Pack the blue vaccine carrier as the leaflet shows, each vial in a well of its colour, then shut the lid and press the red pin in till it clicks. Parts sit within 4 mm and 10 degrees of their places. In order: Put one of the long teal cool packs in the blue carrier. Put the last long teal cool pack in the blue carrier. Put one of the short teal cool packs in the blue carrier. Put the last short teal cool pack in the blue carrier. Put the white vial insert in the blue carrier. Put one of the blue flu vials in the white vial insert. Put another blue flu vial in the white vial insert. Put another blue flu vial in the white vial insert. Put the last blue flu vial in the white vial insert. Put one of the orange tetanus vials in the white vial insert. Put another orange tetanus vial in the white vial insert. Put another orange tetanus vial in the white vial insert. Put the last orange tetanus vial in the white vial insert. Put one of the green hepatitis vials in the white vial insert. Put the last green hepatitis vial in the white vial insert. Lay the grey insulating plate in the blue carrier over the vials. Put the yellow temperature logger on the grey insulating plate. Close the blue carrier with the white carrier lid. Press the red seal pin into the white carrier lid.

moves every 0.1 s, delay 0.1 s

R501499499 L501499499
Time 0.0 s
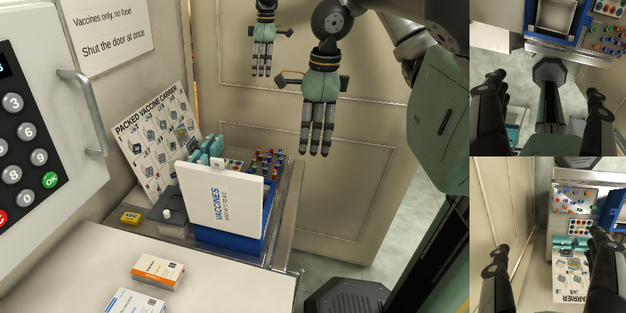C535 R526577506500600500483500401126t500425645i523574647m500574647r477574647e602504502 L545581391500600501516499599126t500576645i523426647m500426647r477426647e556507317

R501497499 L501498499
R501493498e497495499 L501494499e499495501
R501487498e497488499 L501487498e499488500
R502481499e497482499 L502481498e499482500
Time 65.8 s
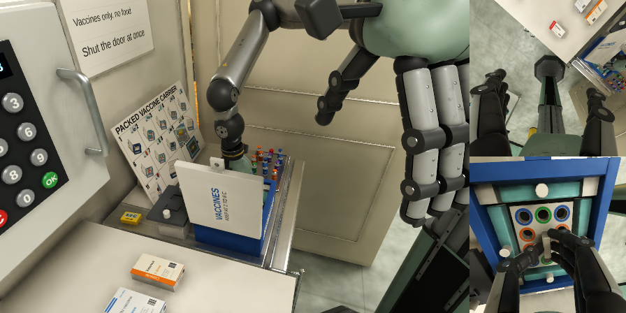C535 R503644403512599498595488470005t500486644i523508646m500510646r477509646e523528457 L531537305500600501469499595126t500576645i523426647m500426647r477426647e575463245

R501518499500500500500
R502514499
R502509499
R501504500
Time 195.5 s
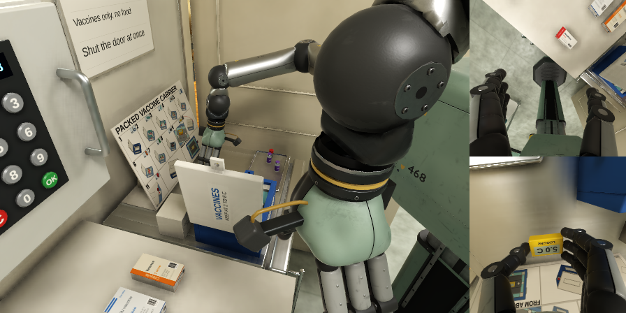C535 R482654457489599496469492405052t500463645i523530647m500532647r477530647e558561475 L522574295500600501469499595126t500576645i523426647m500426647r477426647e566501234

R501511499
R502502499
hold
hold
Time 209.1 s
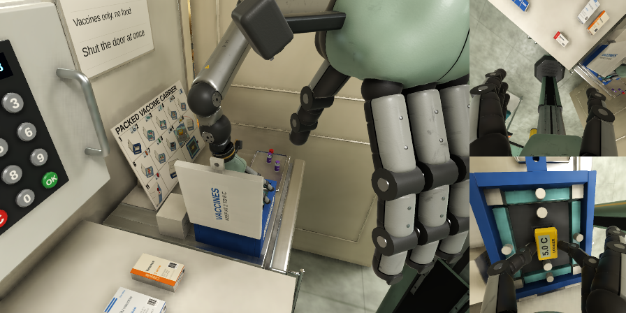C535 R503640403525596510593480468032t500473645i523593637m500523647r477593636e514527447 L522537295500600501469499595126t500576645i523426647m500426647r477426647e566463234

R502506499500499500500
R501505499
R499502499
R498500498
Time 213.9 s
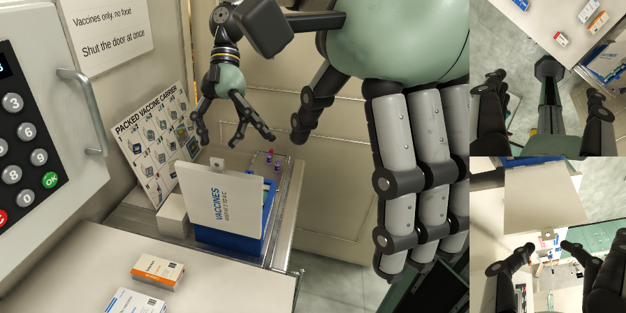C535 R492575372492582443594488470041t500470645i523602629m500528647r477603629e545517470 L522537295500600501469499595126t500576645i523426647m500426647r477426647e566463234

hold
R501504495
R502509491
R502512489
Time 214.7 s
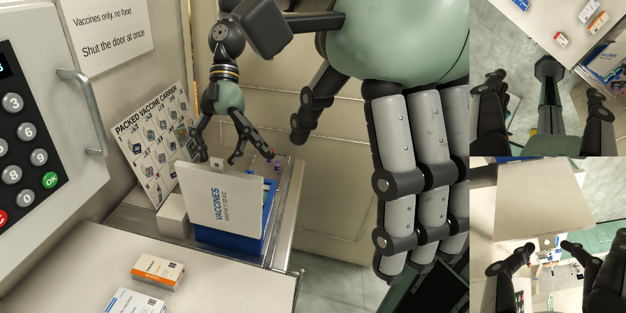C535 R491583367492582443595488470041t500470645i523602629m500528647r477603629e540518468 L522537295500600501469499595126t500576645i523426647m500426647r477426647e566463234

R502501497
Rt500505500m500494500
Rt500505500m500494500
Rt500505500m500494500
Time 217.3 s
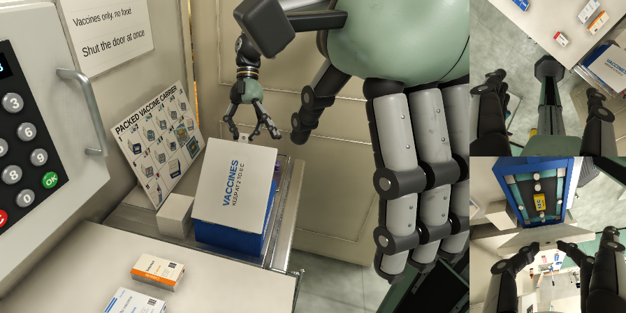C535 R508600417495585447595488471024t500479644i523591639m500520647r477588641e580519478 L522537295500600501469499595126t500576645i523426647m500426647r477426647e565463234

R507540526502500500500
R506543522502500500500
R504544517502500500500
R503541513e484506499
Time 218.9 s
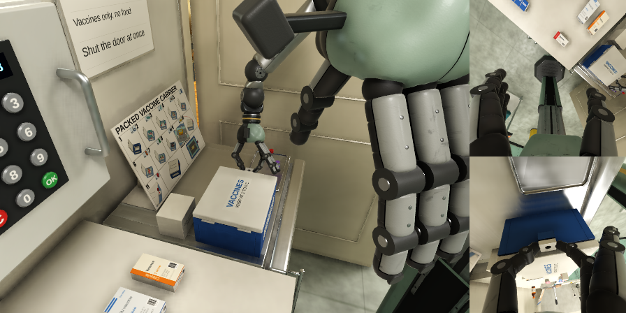C535 R513641434496587451595487470024t500478644i523591639m500520647r477587641e567521477 L522537295500600501469499595126t500576645i523426647m500426647r477426647e566463234

R499501498
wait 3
Rt500502500m500494499
R499499499t500501500m500499500
Rt500499500m500501500
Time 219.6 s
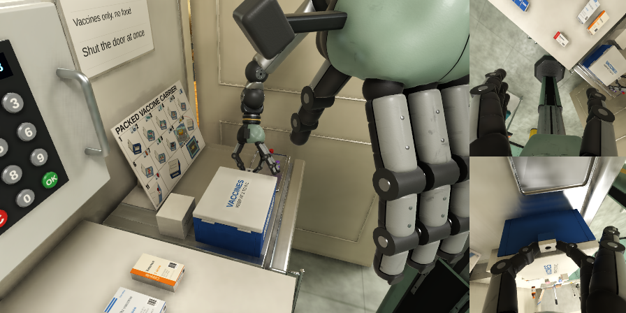C535 R513641434496587451595488470024t500478644i523591639m500520647r477587641e566520477 L522537295500600501469499595126t500576645i523426647m500426647r477426647e566463234

hold
Rt500498500m500500499
Rt500498500
Rt500495500m500504499r500501499
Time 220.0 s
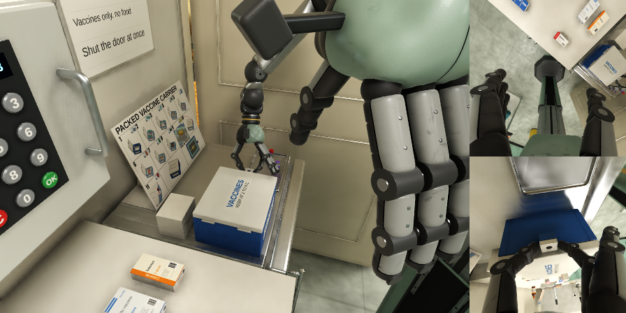C535 R513641434496587451595488470028t500477644i523591639m500523647r477587641e566520477 L522537295500600501469499595126t500576645i523426647m500426647r477426647e566463234

Rt500494500i500506495m500506499r500508495
Ri500509493m500506499r500510493
R501498499i500508494m500503500r500510492
R502491501i500505496r500508494
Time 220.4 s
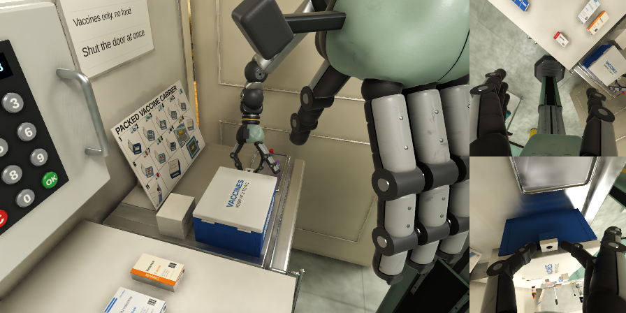C535 R513641434496587451595488470039t500472645i523595636m500529646r477595636e566520477 L522537295500600501469499595126t500576645i523426647m500426647r477426647e566463234

R504483505501499500500t500501501i500506495r500506494
R511486520503498499500t500504500m500496500
R519496536506497499500
R523503547507496499500t500504500m500496500e512496501
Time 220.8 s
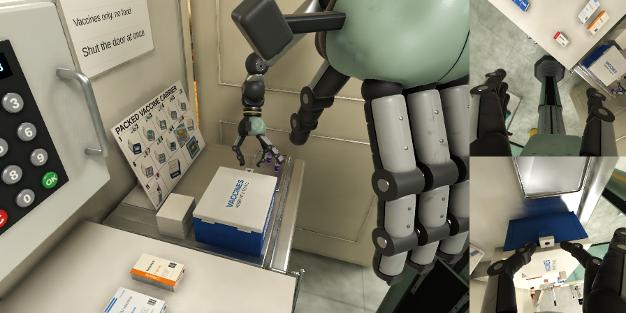C535 R516637441497589454595488471036t500473645i523602630m500527646r477601630e571519477 L522537295500600501469499595126t500576645i523426647m500426647r477426647e566463234

R523507549507495499500m500496500
R524509550507495499500t500502500
R525509550507495499500t500505498i500497502m500493498r500498502
R525508550508496499500t500501500i500500499m500499500r500501500
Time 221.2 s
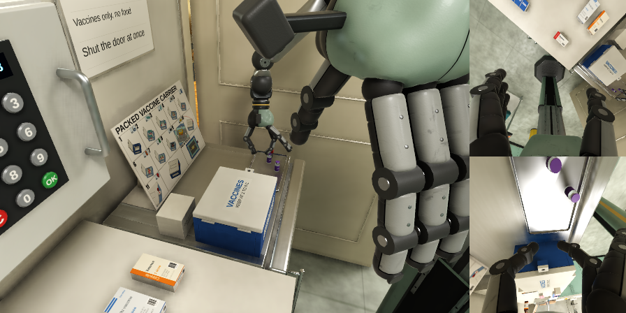C535 R526640463502593463597489477029t500476645i523602630m500523646r477602629e575516478 L522537295500600501469499595126t500576645i523426647m500426647r477426647e565463234

R525508549508496499500t500502500i500500499m500498500r500501500
R525511548507496500500t500498501i500502498m500502501e498502500
R522514543507496500500i500501500m500501501e494506499
R514517528
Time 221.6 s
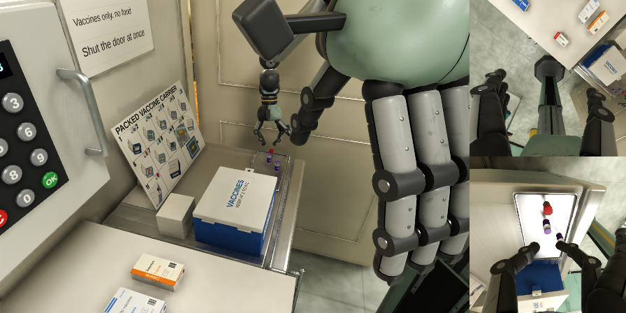C535 R537645485505596473598490482026t500477645i523602629m500521646r477603629e575515478 L522537295500600501469499595126t500576645i523426647m500426647r477426647e566463234

R507519510502499500500i500501500
R502512501
R501503499
hold
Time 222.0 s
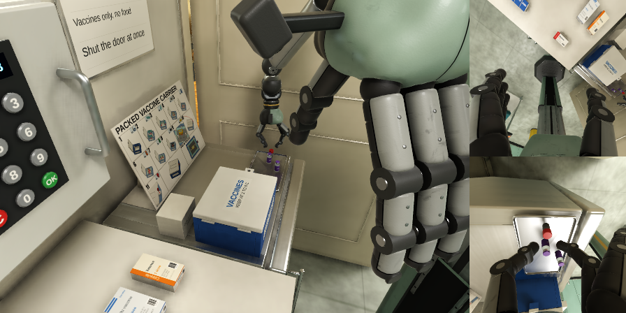C535 R539651490505597476598491484028t500476645i523602630m500522647r477603629e570518477 L522537295500600501469499595126t500576645i523426647m500426647r477426647e566463234

hold
hold
hold
hold
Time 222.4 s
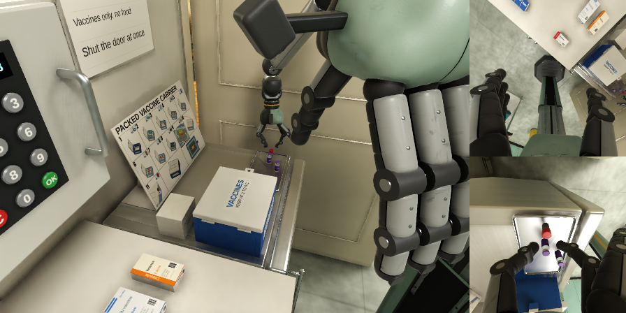C535 R539651490505597476598491484028t500476645i523602630m500522647r477603629e570518477 L522537295500600501469499595126t500576645i523426647m500426647r477426647e566463234

hold
hold
hold
hold
R503505501e490501499
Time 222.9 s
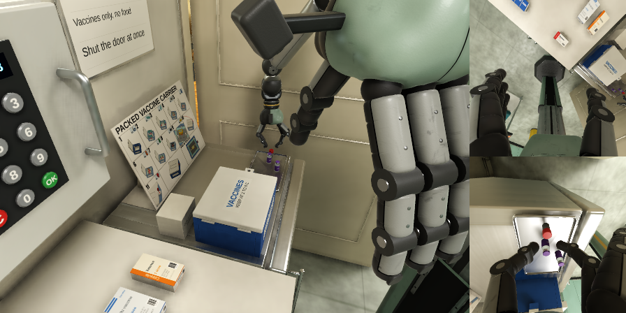C535 R539651490505597476598491484028t500476645i523602630m500522647r477603629e570518477 L522537295500600501469499595126t500576645i523426647m500426647r477426647e566463234

R504511502e483503498
R503513501500501500500e483505497
R501512500t500502500i500501499m500498500e486506496
R502507499t500505500m500495500e490504498
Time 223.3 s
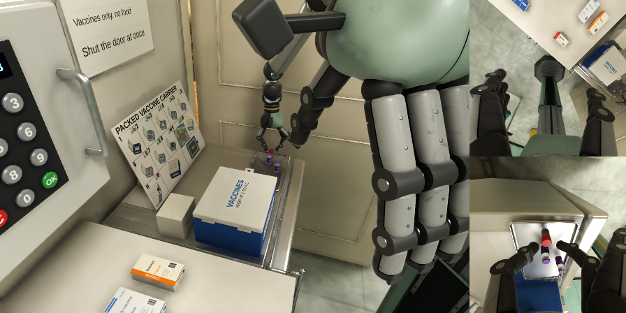C535 R540656491505597477598491483028t500476645i523602630m500522647r477603629e565519476 L522537295500600501469499595126t500576645i523426647m500426647r477426647e566463234

R502502500m500495500e494502499
Rt500505500m500495500e497500499
R501499499t500505500m500495500
Rt500505500m500495500
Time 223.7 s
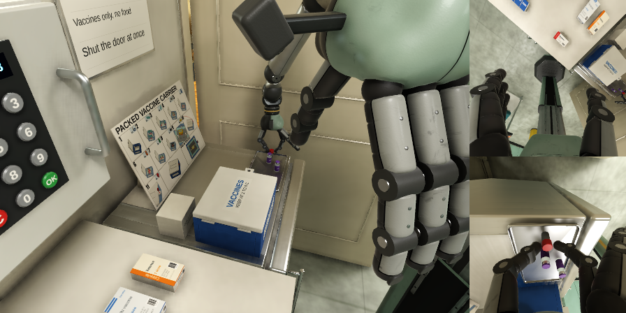C535 R540658491505597477598491483017t500481645i523601631m500516647r477603629e562520476 L522537295500600501469499595126t500576645i523426647m500426647r477426647e566463234

Rt500501499m500498499
Rt500505497i500500499m500491496r500498502
Rt500510496i500497503m500484493r500495505
Rt500512495i500494505m500482492r500492506
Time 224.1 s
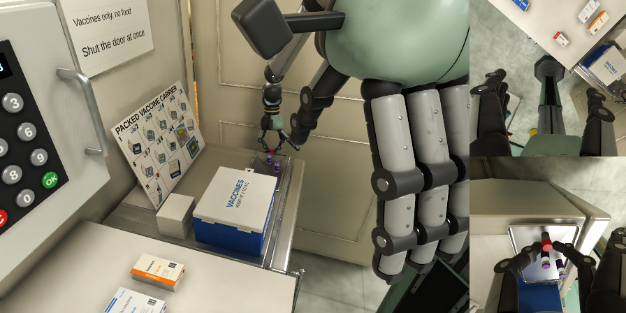C535 R540658491505597477598491483014t500483644i523599632m500514646r477602630e562520476 L522537295500600501469499595126t500576645i523426647m500426647r477426647e566463234

Rt500512495i500494505r500493506
R501497499i500493505r500494505
R501490499r500493505
R500481498i500496503r500495504e511487502
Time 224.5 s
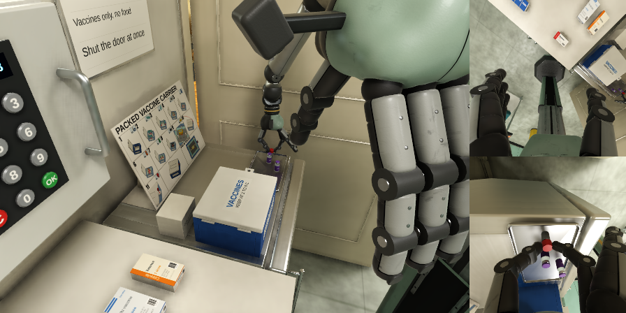C535 R540657491505597477598491483012t500483644i523592638m500513646r477594637e562520476 L522537295500600501469499595126t500576645i523426647m500426647r477426647e566463234

R498471491t500512496i500496503r500497502e516480502
R493466481500501500500r500497502
R486470466500502500500i500499500
R480477455500503500500
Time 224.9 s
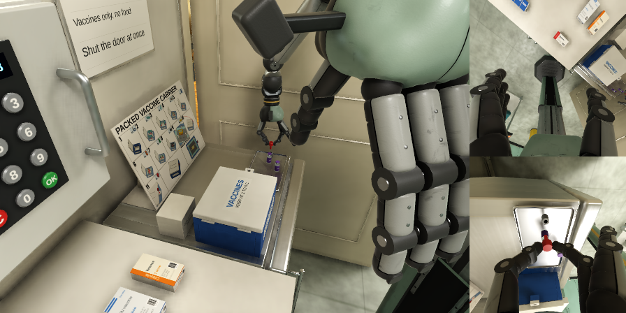C535 R538645485504597477598491482012t500484644i523588641m500513646r477589640e570512477 L522537295500600501469499595126t500576645i523426647m500426647r477426647e566463234

R478481451500503500500
R477482451500503500500
R477481450499503500500
R479481451499504500500e497505500
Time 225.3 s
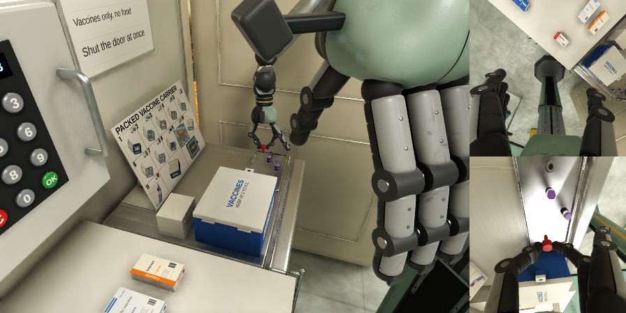C535 R527637464503597477597491477012t500484644i523584643m500514646r477588641e573508477 L522537295500600501469499595126t500576645i523426647m500426647r477426647e566463234

R480481451500504500500e494508500
R480481453500503500500e490508500
R480483454500503500500
R482489458500503500500
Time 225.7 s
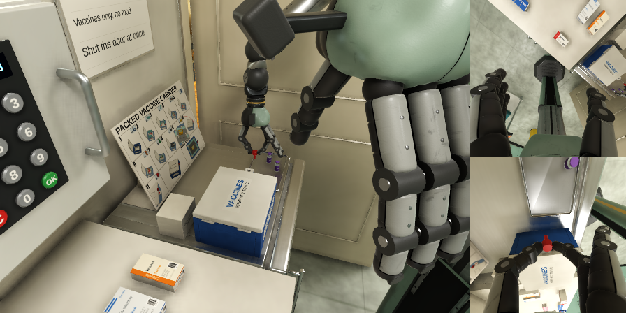C535 R517629443502597477596491472012t500484644i523584643m500514646r477588641e571510477 L522537295500600501469499595126t500576645i523426647m500426647r477426647e566463234

R489501473
R496511488
R500509496499500500500
hold
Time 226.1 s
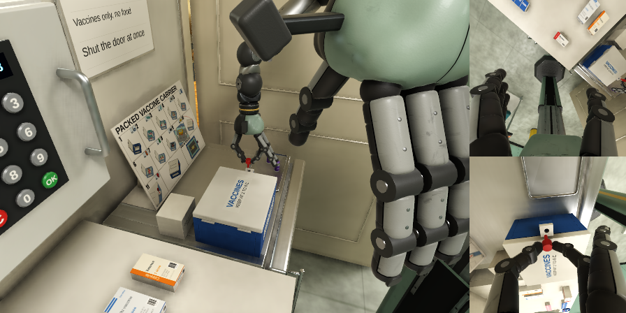C535 R512630433502597477595491470012t500484644i523584643m500514646r477588641e564514476 L522537295500600501469499595126t500576645i523426647m500426647r477426647e566463234

hold
R502499499
hold
hold
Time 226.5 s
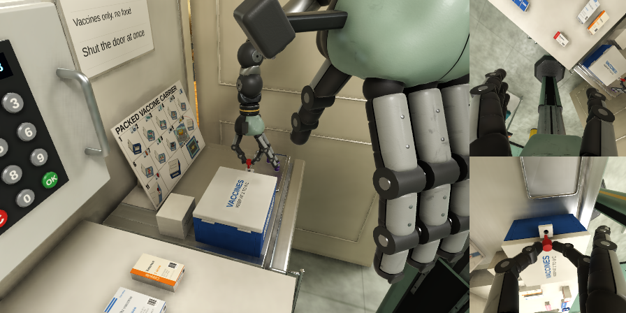C535 R513631433502597477595491470012t500484644i523584643m500514646r477588641e564514476 L522537295500600501469499595126t500576645i523426647m500426647r477426647e566463234

hold
hold
hold
hold
R502500500501500499500
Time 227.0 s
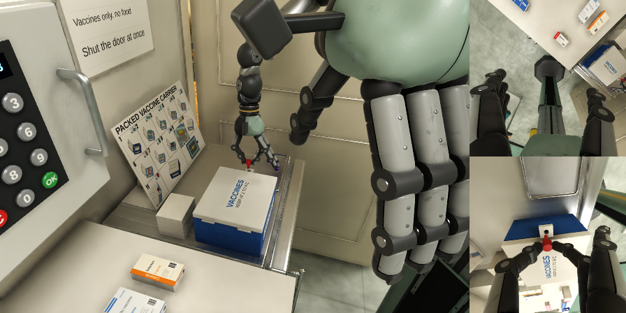C535 R513631433502597477595491470012t500484644i523584643m500514646r477588641e563514476 L522537295500600501469499595126t500576645i523426647m500426647r477426647e566463234

R502502501
R502502500
R502502500
R501503500
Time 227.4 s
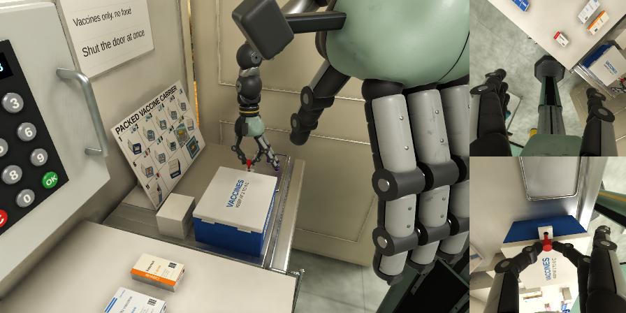C535 R513632434503597477595490470012t500484644i523584643m500514646r477588641e563515476 L522537295500600501469499595126t500576645i523426647m500426647r477426647e566463234

R501504500
R502504499
R502504499
R502504499
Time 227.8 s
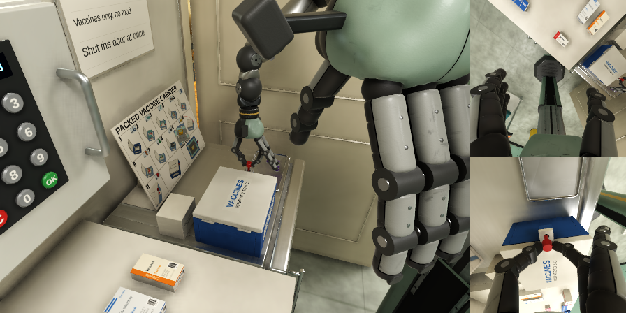C535 R513634434503597477595490470012t500484644i523584643m500514646r477588641e562515476 L522537295500600501469499595126t500576645i523426647m500426647r477426647e566463234

R501504499
R501505500
R502505500
R501504500
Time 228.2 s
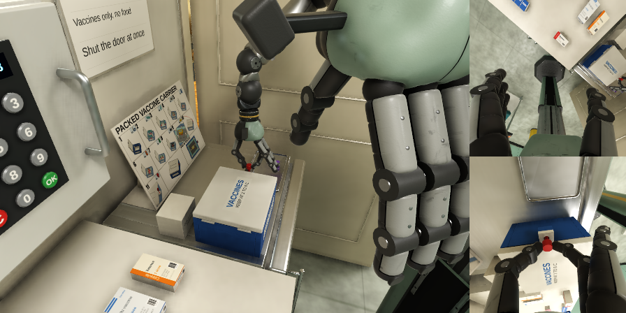C535 R513636434503597477595490470012t500484644i523584643m500513646r477588641e560516476 L522537295500600501469499595126t500576645i523426647m500426647r477426647e566463234

R501503499
R501503499
R501504500
R501504500
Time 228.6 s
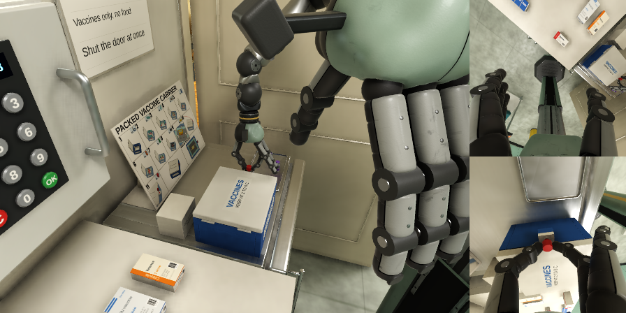C535 R513637434503597477595490470012t500484644i523584643m500514646r477588641e560516475 L522537295500600501469499595126t500576645i523426647m500426647r477426647e566463234

R501504500
R502504500
R502505499
hold
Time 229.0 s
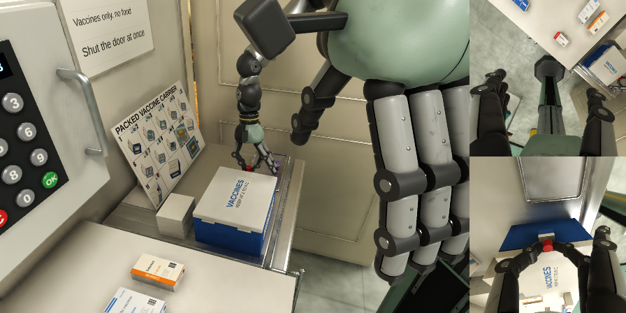C535 R513638434503597477595490470012t500484644i523584643m500514646r477588641e559517475 L522537295500600501469499595126t500576645i523426647m500426647r477426647e565463234

R502503499
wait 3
R501501500
R502498500
R502497499
R501497499
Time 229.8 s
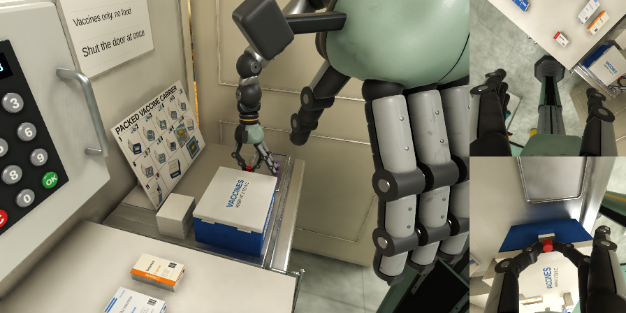C535 R513638434503597477595490470012t500484644i523584643m500514646r477588641e559517475 L522537295500600501469499595126t500576645i523426647m500426647r477426647e565463234

hold
R501497499
hold
hold
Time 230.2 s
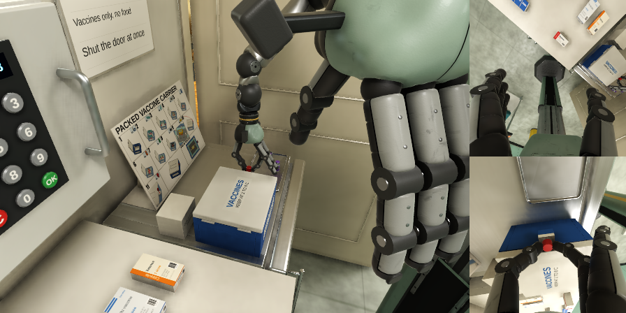C535 R513638434503597478595490470012t500484645i523584643m500514646r477588641e559517475 L522537295500600501469499595126t500576645i523426647m500426647r477426647e566463234

Rt500509496i500504498m500487495
R501498499t500503499i500501499m500495499
Rt500499500i500499500m500501500
Ri500499501
Rt500499500
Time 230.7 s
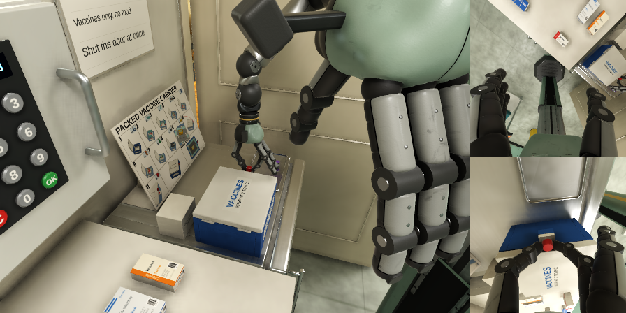C535 R513638434503597477595490470014t500483645i523584643m500515647r477588641e559516475 L522537295500600501469499595126t500576645i523426647m500426647r477426647e566463234

Rt500499500m500500499
Rt500497500i500502499m500503500r500503498
Rt500495500i500508495m500505500r500507495
Ri500512491m500505500r500508494
Ri500509494m500503500r500508494
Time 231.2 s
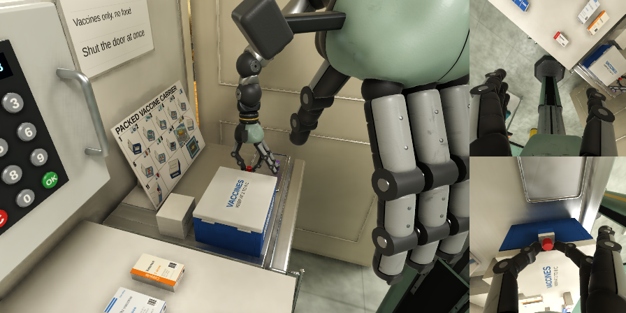C535 R513637434503597477595490470021t500480645i523587641m500518646r477590639e559516475 L522537295500600501469499595126t500576645i523426647m500426647r477426647e566463234

Ri500511491r500508493
R502492500r500507494
R502482500t500498500m500502500
R505472503t500495500i500504497m500505500
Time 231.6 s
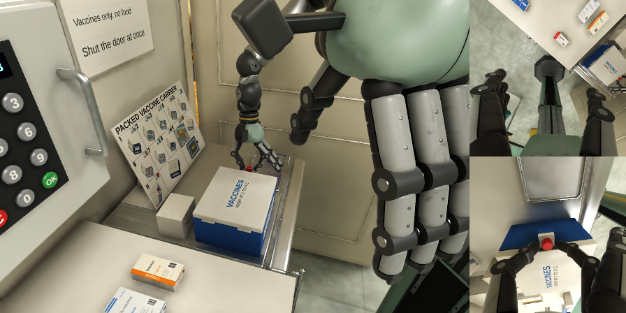C535 R513636434503597477595490470026t500477645i523599633m500521646r477600632e560516476 L522537295500600501469499595126t500576645i523426647m500426647r477426647e566463234

R510465506t500492500m500508500e525489504
R516465511t500489500m500510500r500501499e530488503
R521468514t500488500m500511500e532487501
R520476513t500490500i500501499m500509500
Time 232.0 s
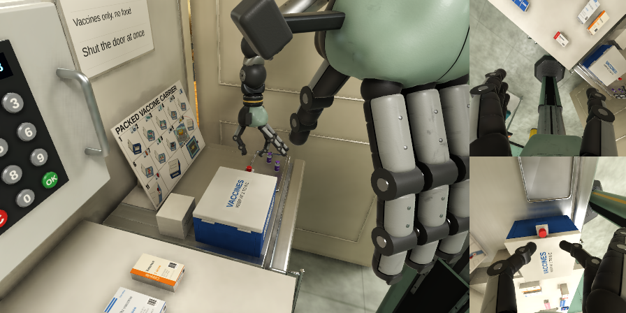C535 R517623436503597477595490470040t500470645i523602630m500529646r477602630e571511477 L522537295500600501469499595126t500576645i523426647m500426647r477426647e566463234

R515483510m500506500
R509491505i500502498
R503497501
hold
